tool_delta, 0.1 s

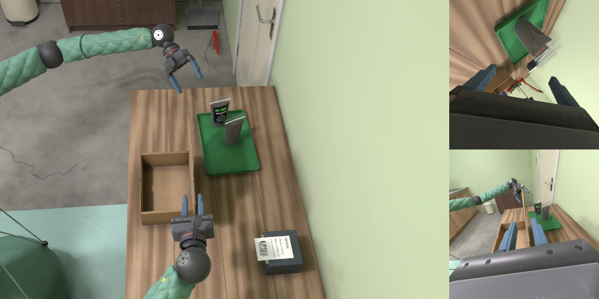R -26 1087 645, -5 14 99, 99 -12 7, 30. L -64 1219 1239, 52 50 -70, 66 -75 -5, 110. Base. Camera 1382, 5 80 60, 100 -6 0

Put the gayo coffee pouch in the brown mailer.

R493499507507476500500 L517503516504500476500 B500500500
